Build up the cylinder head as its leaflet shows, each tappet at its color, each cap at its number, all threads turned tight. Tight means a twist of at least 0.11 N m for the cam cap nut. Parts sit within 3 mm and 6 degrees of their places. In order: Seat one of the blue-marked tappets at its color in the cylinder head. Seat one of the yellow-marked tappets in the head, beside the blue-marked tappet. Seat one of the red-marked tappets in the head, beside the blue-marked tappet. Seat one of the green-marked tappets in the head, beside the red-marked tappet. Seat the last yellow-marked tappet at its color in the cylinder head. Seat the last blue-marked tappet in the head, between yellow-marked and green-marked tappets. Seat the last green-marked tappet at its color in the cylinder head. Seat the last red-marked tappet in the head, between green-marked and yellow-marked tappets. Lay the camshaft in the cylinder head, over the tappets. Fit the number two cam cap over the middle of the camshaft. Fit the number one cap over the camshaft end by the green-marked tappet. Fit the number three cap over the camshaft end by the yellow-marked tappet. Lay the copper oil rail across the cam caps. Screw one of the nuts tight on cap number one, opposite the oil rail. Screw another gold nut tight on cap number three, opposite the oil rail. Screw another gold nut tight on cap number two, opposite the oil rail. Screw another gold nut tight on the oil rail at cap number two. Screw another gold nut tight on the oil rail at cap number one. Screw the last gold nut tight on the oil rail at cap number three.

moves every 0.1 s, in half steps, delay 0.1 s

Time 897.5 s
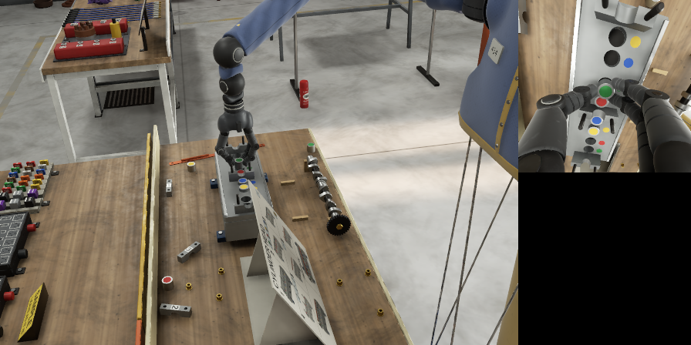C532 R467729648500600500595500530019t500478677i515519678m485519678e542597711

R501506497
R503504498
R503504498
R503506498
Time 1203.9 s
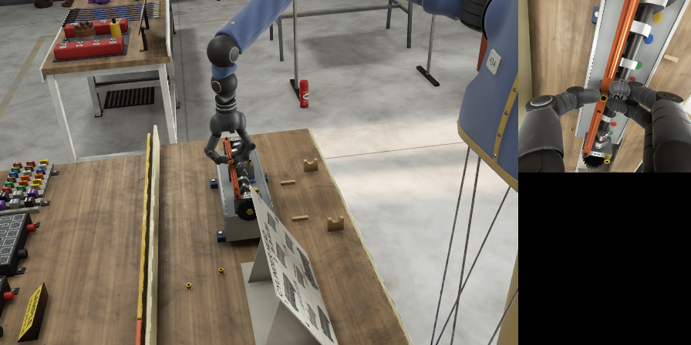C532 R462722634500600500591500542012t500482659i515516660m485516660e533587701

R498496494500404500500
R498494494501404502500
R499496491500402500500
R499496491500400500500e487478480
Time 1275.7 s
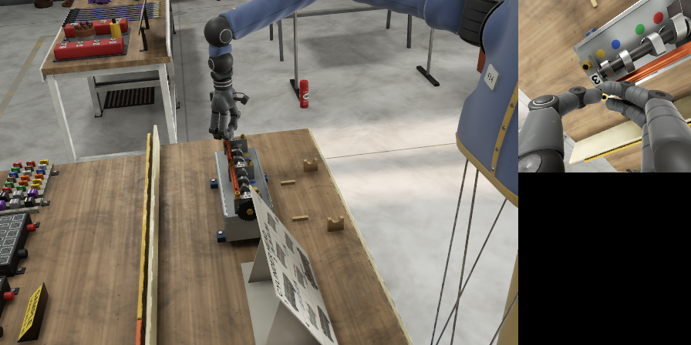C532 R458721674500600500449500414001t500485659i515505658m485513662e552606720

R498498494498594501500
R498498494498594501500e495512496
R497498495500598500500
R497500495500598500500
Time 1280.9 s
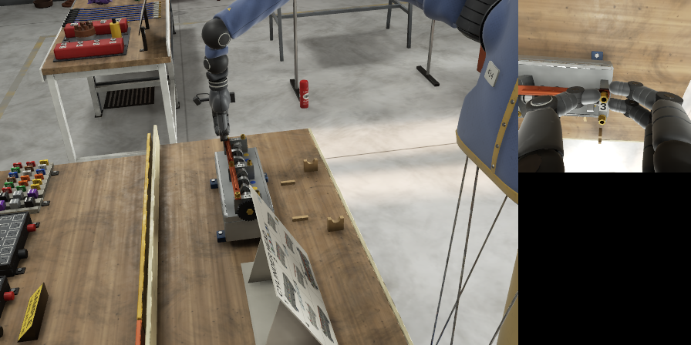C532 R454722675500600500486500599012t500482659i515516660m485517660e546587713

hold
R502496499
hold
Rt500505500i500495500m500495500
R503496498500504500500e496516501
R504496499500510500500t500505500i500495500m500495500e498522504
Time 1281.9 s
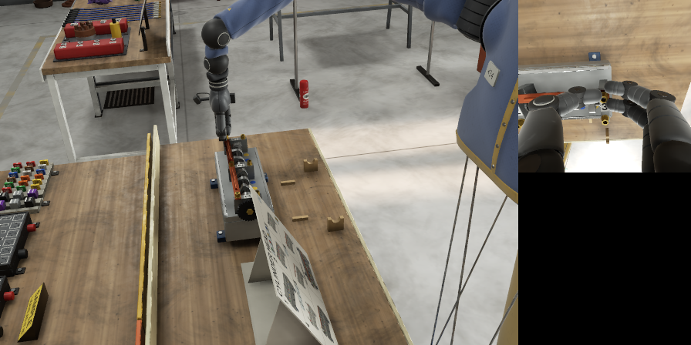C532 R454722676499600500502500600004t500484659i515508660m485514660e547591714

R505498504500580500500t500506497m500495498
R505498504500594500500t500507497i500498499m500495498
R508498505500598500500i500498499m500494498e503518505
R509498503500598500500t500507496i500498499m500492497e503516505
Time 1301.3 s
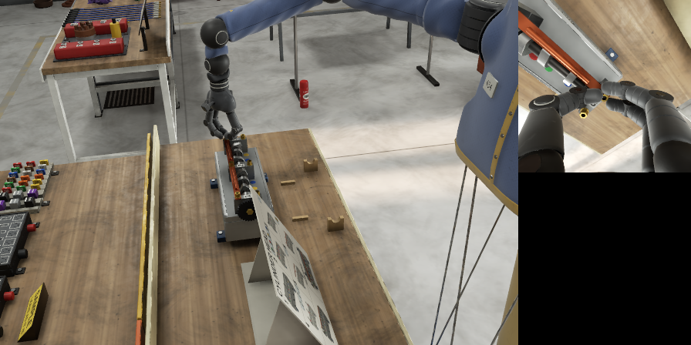C532 R455722674500600500423500564001t500485659i515504657m485513661e551611719

R505498497500428500500t500499500i500501500m500501500e495484496
R508498497500412500500t500497500i500503500m500503500
R509496496500404500500t500496500i500504500m500505500
R511498498500402500500i500504500m500503500e498492497
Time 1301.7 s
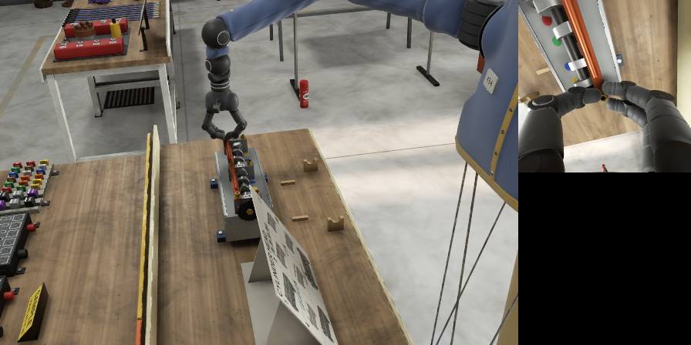C532 R456722673500600500401500514005t500483659i515506657m485515661e550606718

R509496499500402500500t500499500i500507502e498486497
R509494499500404500500i500507503e498490497
R509494499502404499500i500506503e498492497
R508498502502404499500e498494497
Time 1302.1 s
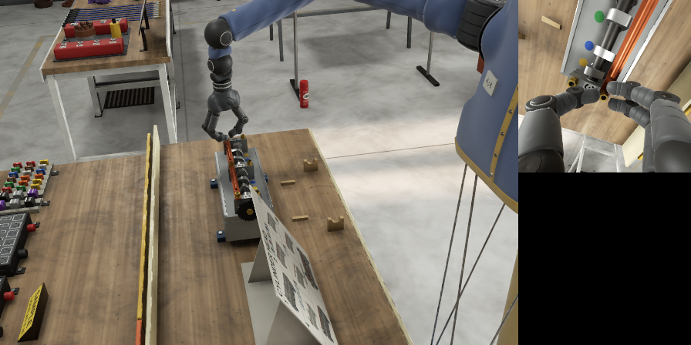C532 R458722674500600500417500444011t500481659i515513659m485517660e551604719

R507496503500404500500i500502501
R507496503500406500500t500501499
R505496504500410500500i500501500e497490495
R503496505500410500500
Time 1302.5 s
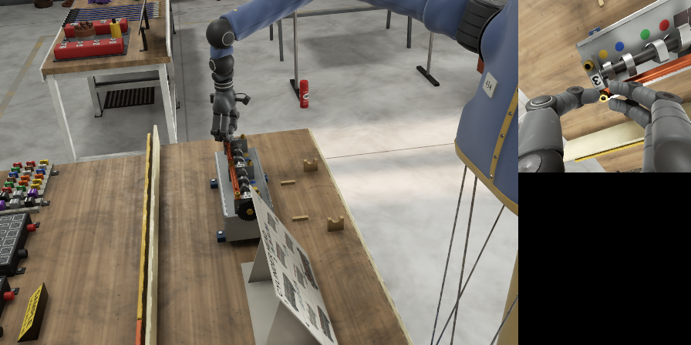C532 R459722674500600500474500403012t500482659i515515660m485517660e552602719

R503496505502408499500
R503496505502404499500
R501496504500404500500
R499496506500404500500
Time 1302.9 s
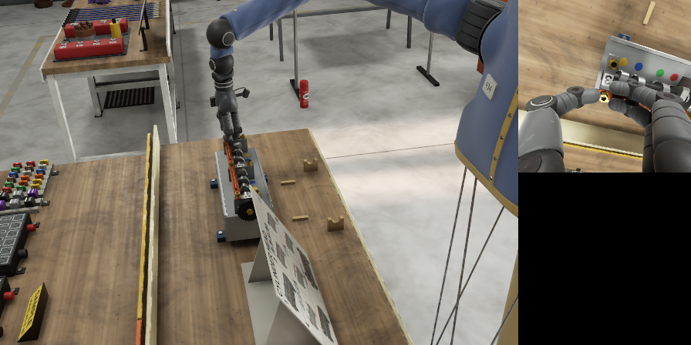C532 R459722676500600500542500409012t500482658i515516660m485517660e552600719

R499496506500404500500
R498496504500404500500e490488492
R497496502501402502500
R497496499501404502500
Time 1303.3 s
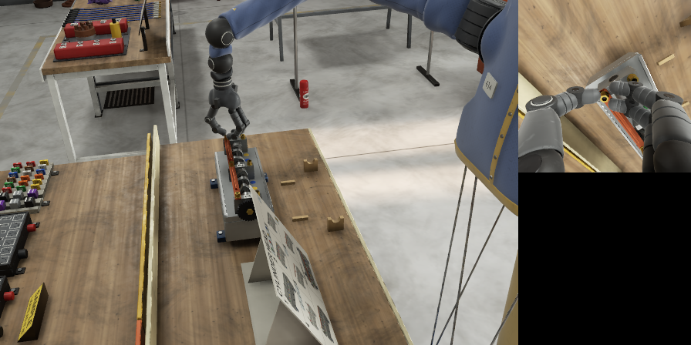C532 R458722677500600500592500460012t500482658i515516660m485517660e552598718

R497500499500404500500e487488487
R494496499500402500500
R495494496501402502500
R497496495503404501500e485484484
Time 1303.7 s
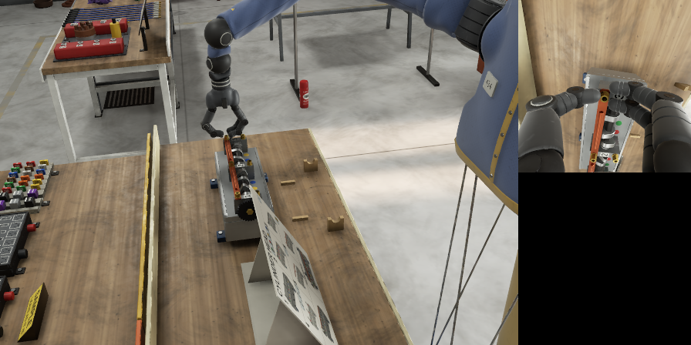C532 R456722677500600500595500532012t500482658i515516660m485517660e550594716

R497494495502404499500
R496494493500404500500
R498496494500402500500e486482483
R500496493500400500500
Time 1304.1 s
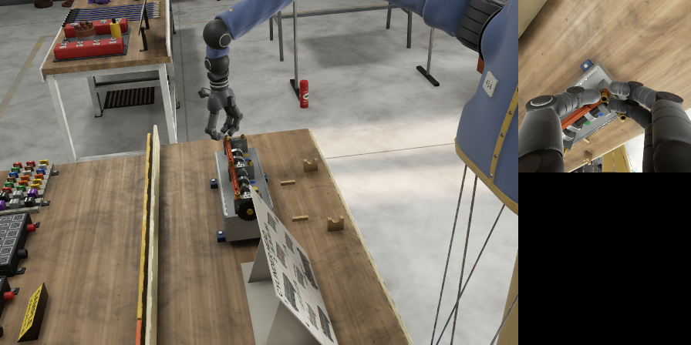C532 R455722677500600500550500587012t500482658i515516660m485517660e548590714

R501496490500398500500
R502496492500408500500e486482483
R502496496500446500500
R502496496500482500500
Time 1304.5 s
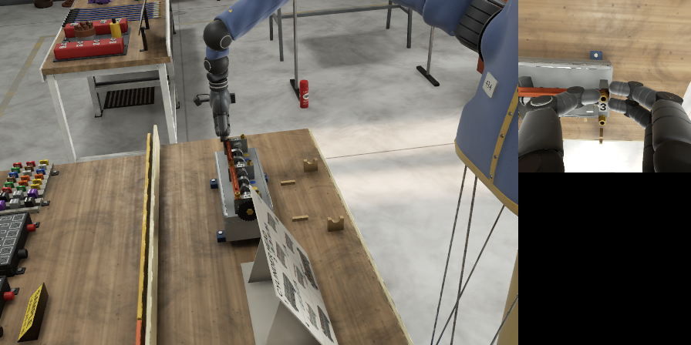C532 R455722675500600500483500599012t500482658i515516660m485517660e546585710

hold
hold
R503496498500504500500t500505500i500495500m500494500
R503496498500508500500e499520506
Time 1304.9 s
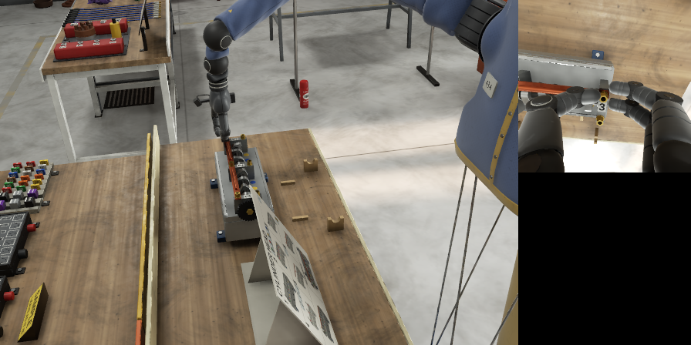C532 R454722675500600500480500598011t500482658i515516660m485517660e546584710

R502496499501514502500i500495500m500494499e501528509
R503496501500518500500t500499500i500495500m500499499e501528509
R504498502500528500500t500500499i500498500m500498499e501532509
R504498502500542500500t500503498i500499499m500496498
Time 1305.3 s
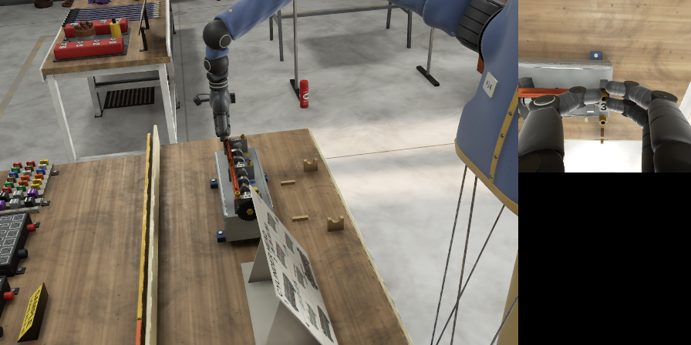C532 R455722675500600500492500600004t500485659i515510660m485513661e547588712

R504498502500568500500t500506497i500498498m500495498
R505496504500588500500t500508496i500497497m500493496
R506496506501596502500i500497498
R508496505501598502500i500497499m500491496e504520507
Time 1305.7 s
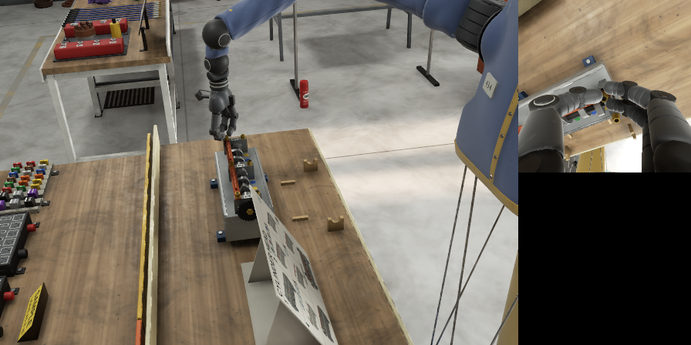C532 R455722676500600500545500590002t500485659i515507658m485513661e548593714

R509496503500598500500e503518505
R508496502500596500500e502520506
R510498501500596500500t500508495
R509498499500596500500
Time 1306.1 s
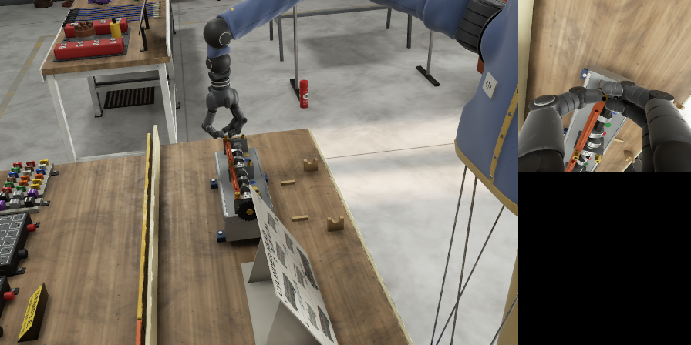C532 R456722677500600500593500537001t500485659i515505657m485513661e550597717

R511498498500594500500e502516503
R509498496500594500500e502512503
R508498495500594500500e502514503
R510498493500596500500e501516502
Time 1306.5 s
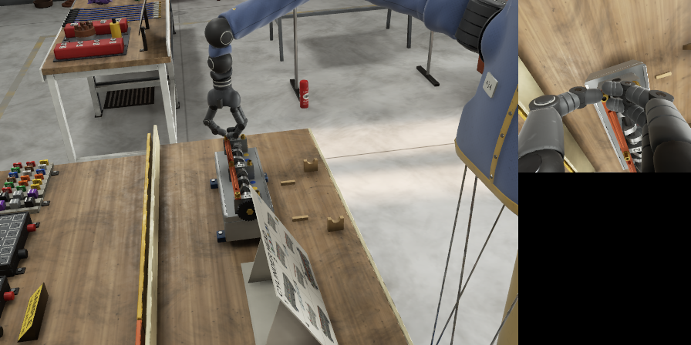C532 R458722677500600500594500467001t500486659i515505657m485513661e552600719

R507498493500594500500e499516503
R506498491500594500500e497516499
R505498490500594500500e496512498
R505496490500594500500e497516499
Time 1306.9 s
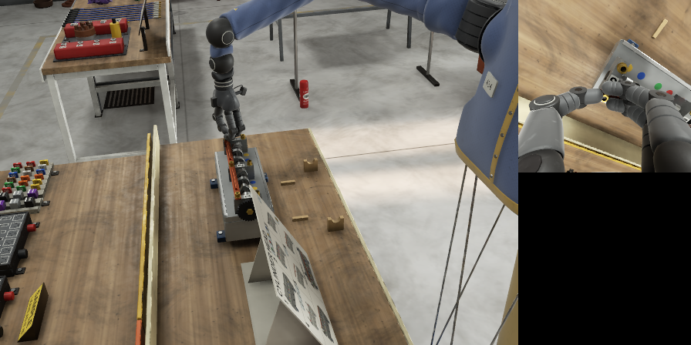C532 R459722676500600500549500413001t500486659i515505657m485514661e553602720

R502498489500594500500e493512497
R501498490500594500500t500508496i500499500m500489495e493514497
R501496490500594500500e493514497
R499498491500596500500e492512495
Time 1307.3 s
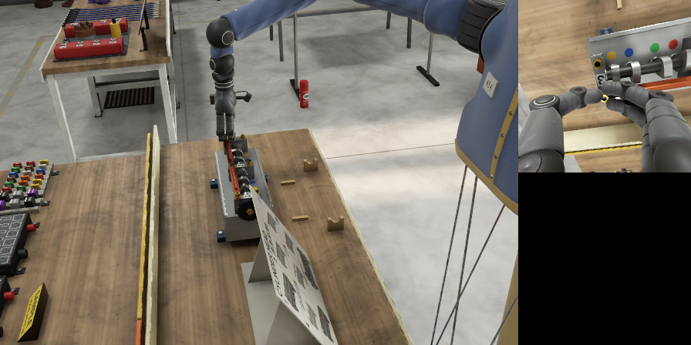C532 R459722675500600500481500402001t500486659i515504657m485513661e553605720

R497498492500594500500e492512495
R496498493500582500500e494514494
R497498495500548500500e495508496
hold
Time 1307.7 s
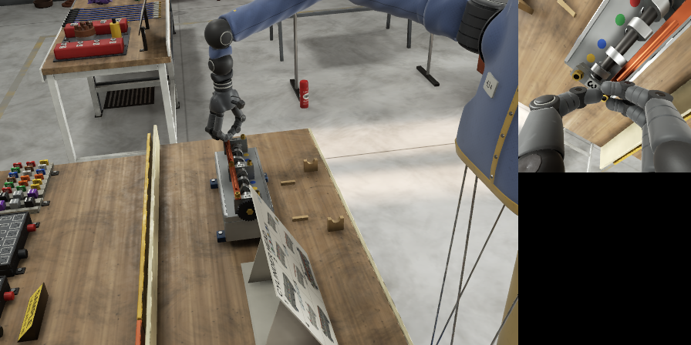C532 R458722674500600500426500432000t500486659i515504657m485513661e552607719

R501498497500502500500
hold
hold
hold
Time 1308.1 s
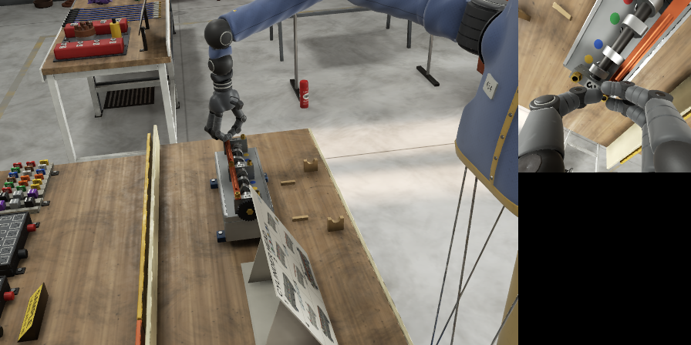C532 R458722674500600500424500435000t500486660i515504657m485513662e552607719

hold
hold
hold
hold
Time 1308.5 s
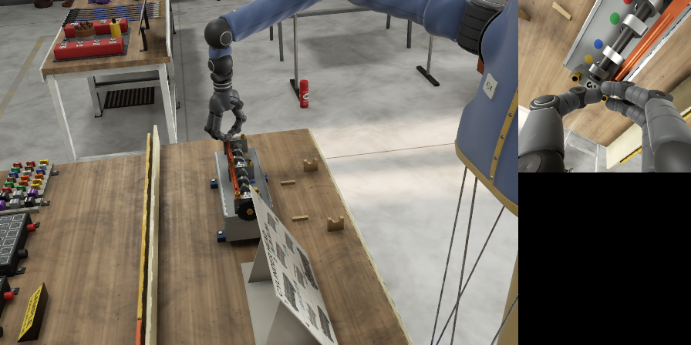C532 R458722674500600500424500435000t500486660i515504657m485513662e552607719

hold
R501498497500510500500t500510494i500499499m500488493
R499498498500522500500t500515491i500495497m500484491e495494496
R499498498501526502500t500517489i500493496m500483489e494484494
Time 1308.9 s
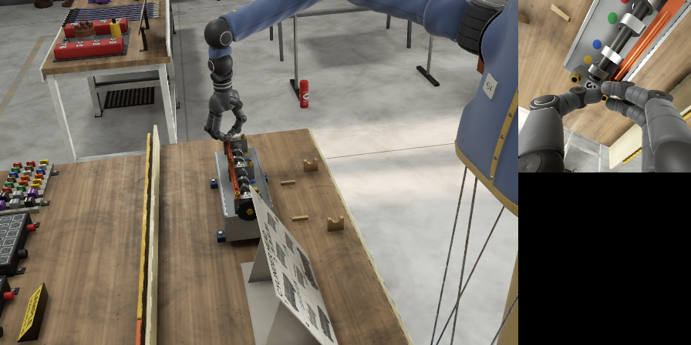C532 R458722674500600500421500439000t500486659i515504657m485513661e552607719

R498498497501528502500t500518489m500482489
R498498497498530501500m500481489
R498498497498530501500
R499498498500530500500
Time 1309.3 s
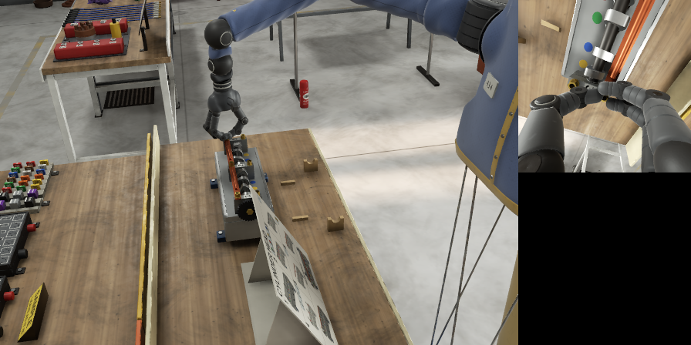C532 R458722673500600500409500458000t500486660i515500655m485513662e551606719

R498498497500530500500
R496498498500528500500e494500494
R499498498500524500500
R499498498500522500500
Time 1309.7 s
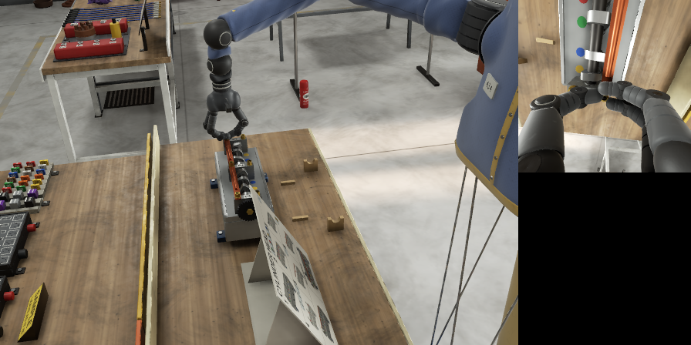C532 R457722673500600500402500479000t500486660i515500655m485513662e551606718

R497498499500522500500
R497498499500522500500
R497498499499524503500
R497498499499524503500
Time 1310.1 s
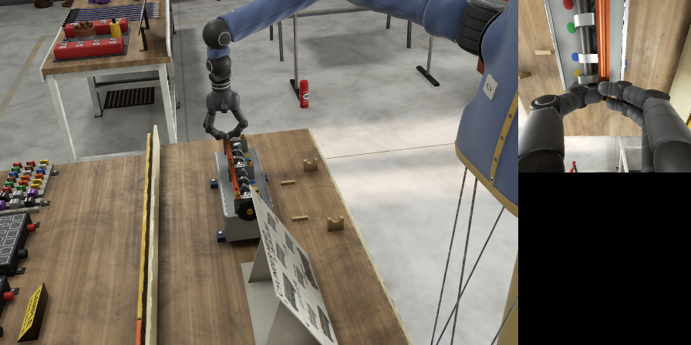C532 R457722673500600500400500496000t500486660i515500655m485513662e551607718

R497498499500522500500
R497498499500522500500
R497498499500524500500
R498498501500524500500e495500496
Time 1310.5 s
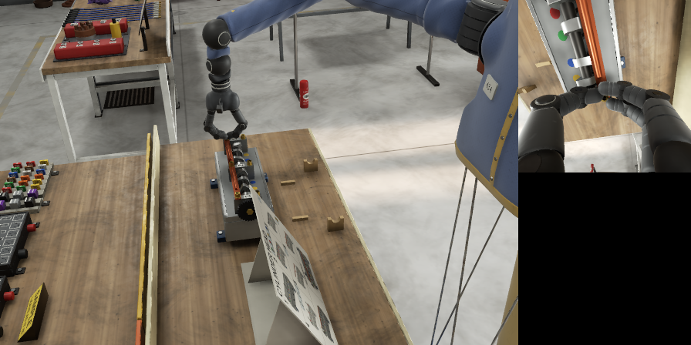C532 R456722673500600500401500514000t500486660i515500655m485513662e551608718

R498498501500522500500
R497498499501522502500
R497498499501524502500
R498498501498524501500
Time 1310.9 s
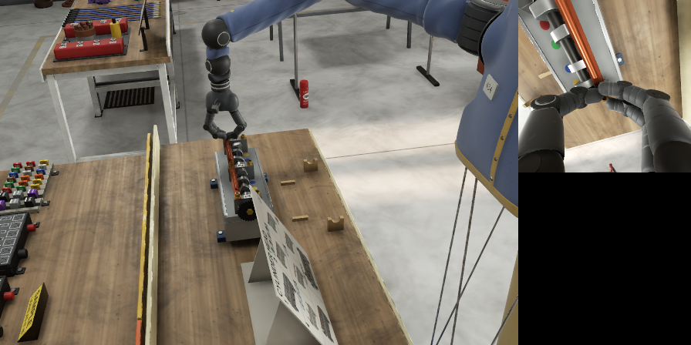C532 R456722673500600500405500532000t500486660i515500655m485513662e550608718

R498498501498522501500
R502496499500500500500
hold
hold
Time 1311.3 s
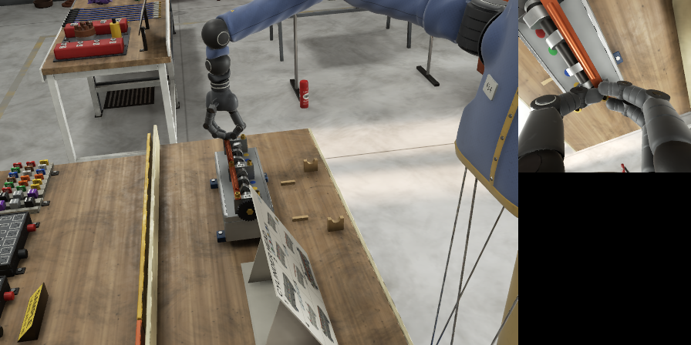C532 R456722673500600500408500539000t500486660i515500655m485514662e551608718

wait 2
R502496499500500500500
R502496499500510500500
R502496499500518500500
R502496499501514502500m500480487
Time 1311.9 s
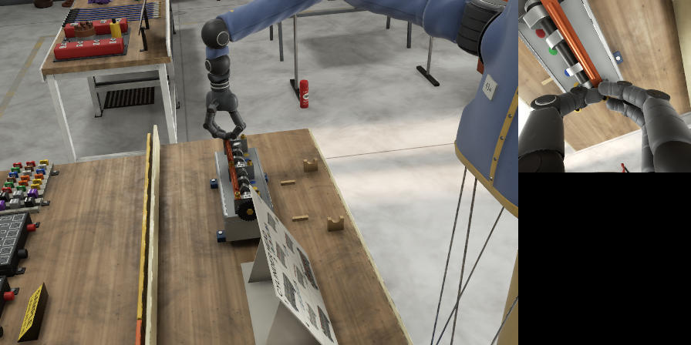C532 R456722673500600500409500542000t500487660i515500655m485514662e551608718

hold
R502496499500502500500
hold
R502496499500502500500
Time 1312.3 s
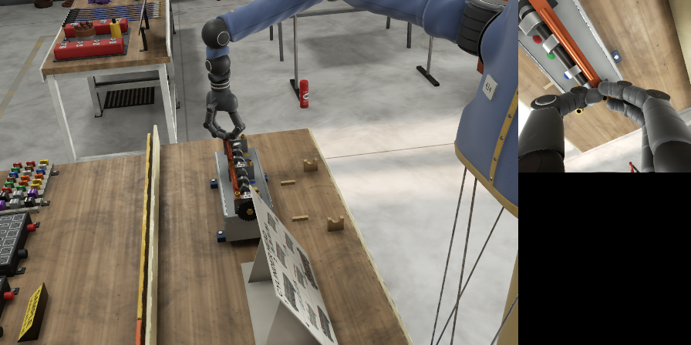C532 R456722674500600500412500547000t500487660i515500655m485514662e551609718

R502496499500510500500
R500496500500518500500
R502496499500516500500
hold
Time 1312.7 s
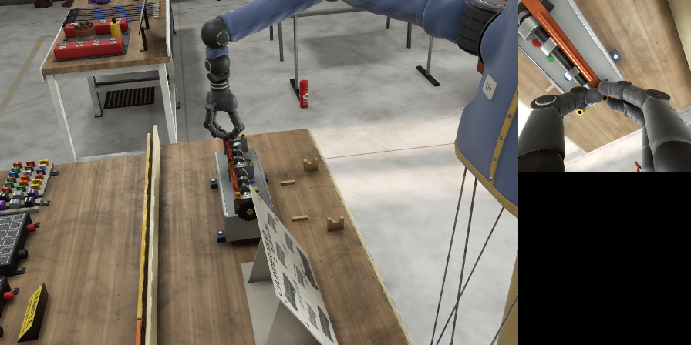C532 R456722674500600500415500553000t500487660i515500655m485514662e551609718

hold
R502494499t500513492m500484491
Rt500504497i500499499m500494497
R502492499t500499500i500501500m500501500
R502490499t500498500i500502500m500502500
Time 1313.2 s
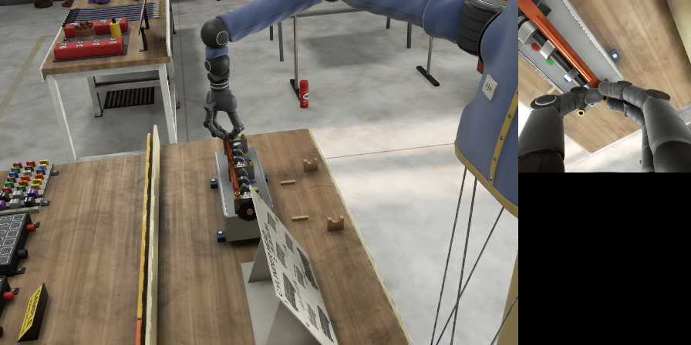C532 R456722674500600500417500556000t500486660i515500655m485514662e551609718

Rt500497500i500504500m500504500
Rt500495500i500508501m500506500
Rt500495499i500513503m500504499
Rt500498499i500512504m500501499
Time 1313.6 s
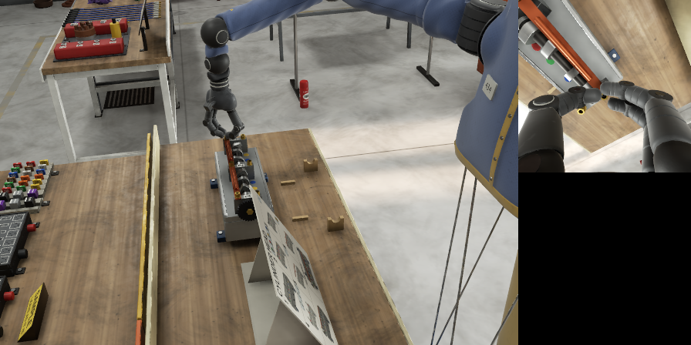C532 R456721674500600500417500556005t500483660i515504655m485517662e551609718

Rt500500499m500499499
R503494498t500499499i500507502m500501499
R503486498t500490499i500513501m500510499e498490497
R503474498t500483501i500520503m500518502e498478497
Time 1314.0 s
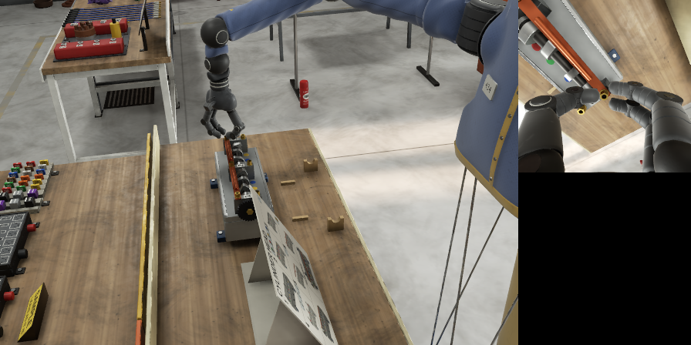C532 R456721674500600500417500556014t500481659i515516659m485518661e551609718

R503458498t500482507i500519508m500520508e499470496
R503444498t500488508i500513508m500513508e499458496
R503432498i500507506m500507505e501456494
R502420496t500498502e502458496
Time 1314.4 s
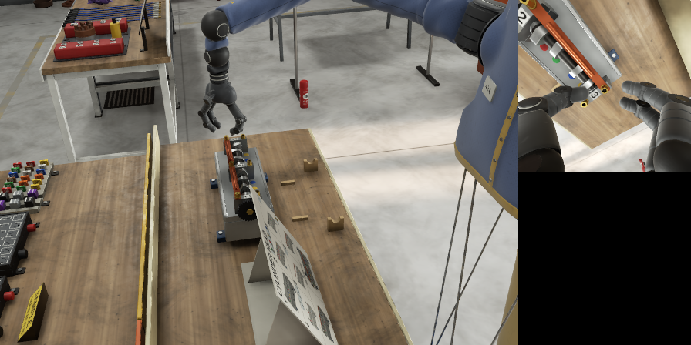C532 R456714674500600500417500556054t500461665i515537667m485539667e552602718

R503418498t500499501e503472498
R502410499t500498500e502472496
R503416498t500500499e503468493
R502428496t500500499e501460490
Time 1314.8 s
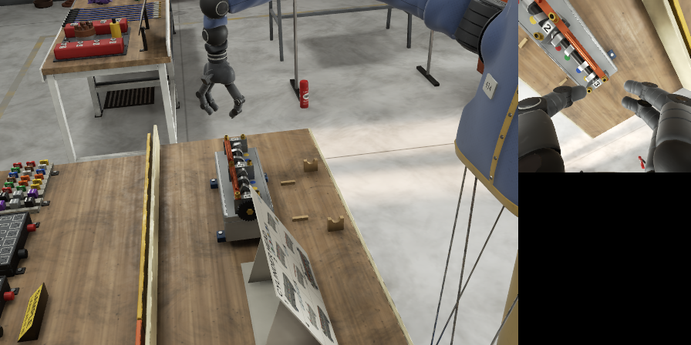C532 R456696674500600500417500556059t500459667i515540669m485540669e553594718

R502446496t500500501e498462489
R502462499t500499501e496472491
R502480499e497486492
R503490498
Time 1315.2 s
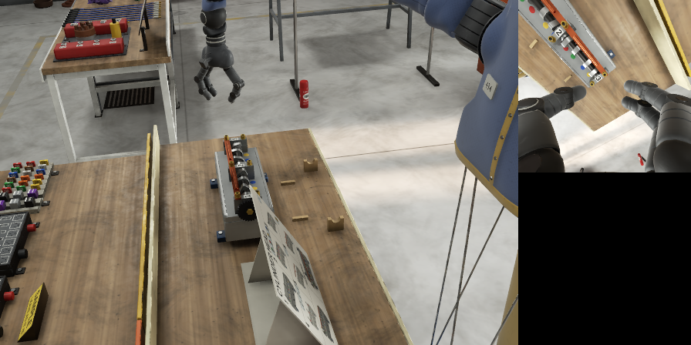C532 R456684674500600500417500556059t500458668i515540669m485541669e554586717

R503496498
hold
hold
hold
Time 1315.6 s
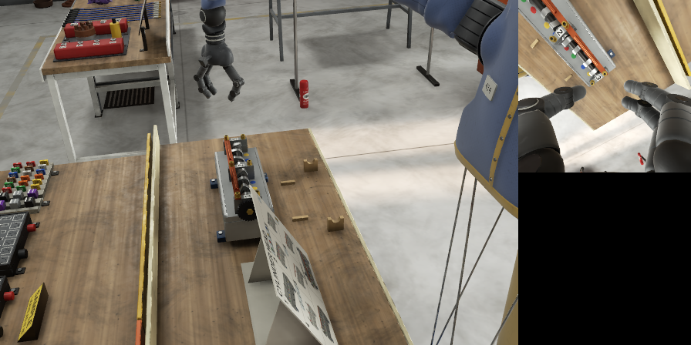C532 R456684674500600500417500556060t500458668i515540669m485541669e554585717

hold
hold
hold
hold
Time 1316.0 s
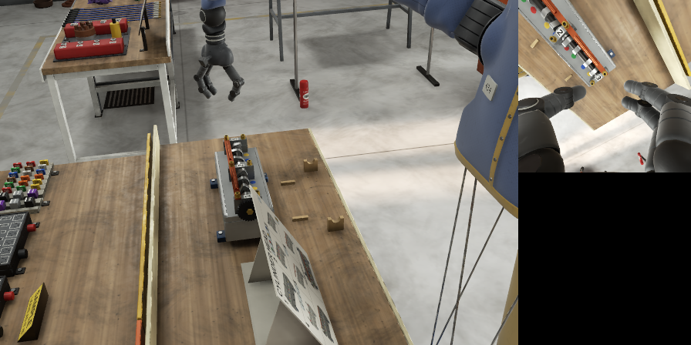C532 R456684674500600500417500556060t500458668i515540669m485541669e554585717

hold
hold
hold
hold
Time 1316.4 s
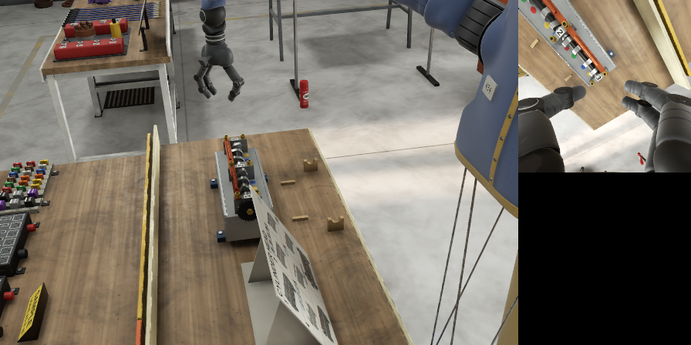C532 R456684674500600500417500556060t500458668i515540669m485541669e554585717

done
